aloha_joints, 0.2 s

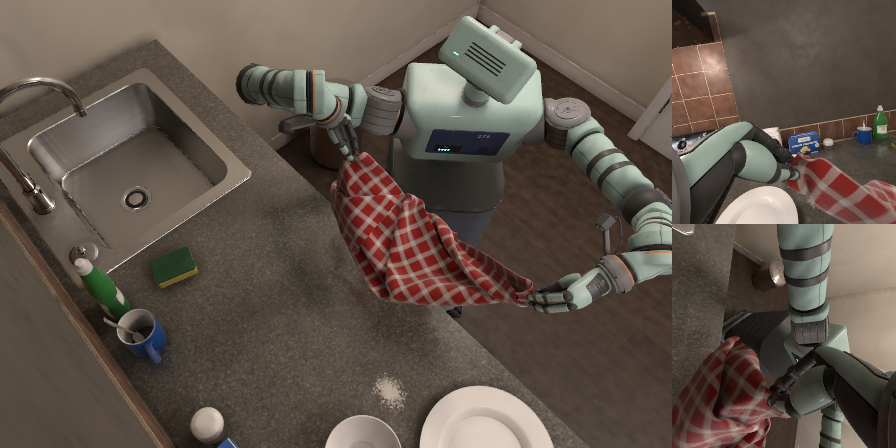R joints 134 108 -73 110 -77 140 1, 321 -291 271, 45 41 -79, -89 24 -38, 0, tips 12 28 105, 18 38 104, 5 39 106. L joints 105 46 -37 62 127 -75 40, 641 34 310, -12 -70 -71, -82 47 -33, 0, tips 12 -32 106, 18 -44 106, 4 -43 108. Torso joints 156. Camera 1025 -306 1159, -51 -1 -86, -5 100 2
[1.829, 0.801, -0.650, 1.090, 2.224, -1.318, 0.697, 0.00, 0.012, -0.032, 0.106, 0.018, -0.044, 0.106, 0.004, -0.043, 0.108, 2.343, 1.886, -1.282, 1.927, -1.341, 2.437, 0.022, 0.00, 0.012, 0.028, 0.105, 0.018, 0.038, 0.104, 0.005, 0.039, 0.106, 0.156]

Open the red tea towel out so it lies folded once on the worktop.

[1.899, 0.821, -0.688, 1.104, 2.247, -1.369, 0.845, 0.00, 0.014, -0.053, 0.099, 0.017, -0.034, 0.102, 0.004, -0.033, 0.103, 2.396, 1.980, -1.205, 1.890, -1.295, 2.456, 0.085, 0.00, 0.014, 0.044, 0.100, 0.017, 0.031, 0.101, 0.004, 0.033, 0.103, 0.156]
